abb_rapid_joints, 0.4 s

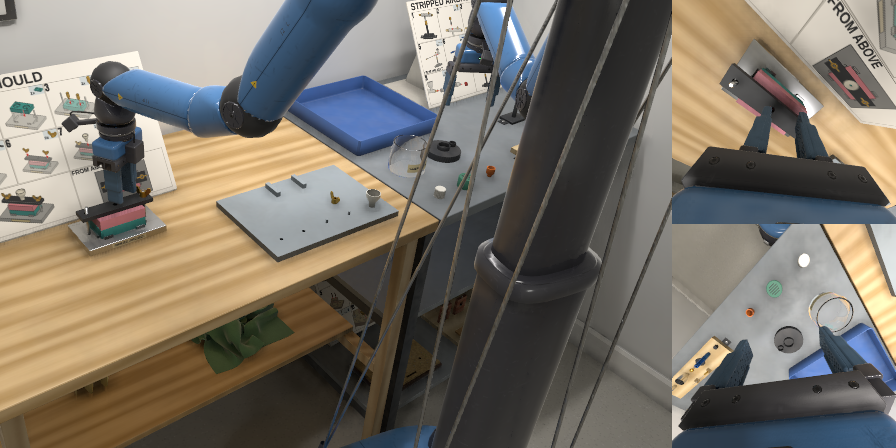R joints 15 12 99 0 -111 2, 486 -324 198, 0 0 -100, 30 96 0, 94. L joints 29 24 62 0 -86 -165, 510 459 86, 0 0 -100, 70 -71 0, 35. Torso joints 845. Base. Camera -693 681 844, 71 -42 -56, -45 -89 10
T_ROB_R: MoveAbsJ [15.2,11.8,99.3,0.3,-111.1,2.1], vmax, fine, tool0;
T_ROB_R: g_MoveTo 94.0;
T_ROB_L: MoveAbsJ [29.4,23.8,61.6,-0.1,-85.6,-165.0], vmax, fine, tool0;
T_ROB_L: g_MoveTo 35.1;
Set_torso [845.0];
Set_base [0.0,0.0,0.0];

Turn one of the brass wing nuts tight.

T_ROB_R: MoveAbsJ [15.2,11.7,99.4,0.3,-111.2,2.1], vmax, fine, tool0;
T_ROB_L: MoveAbsJ [26.4,22.7,63.5,-0.1,-86.2,-162.0], vmax, fine, tool0;
T_ROB_L: g_MoveTo 35.5;
Set_base [-0.1,-0.1,0.0];
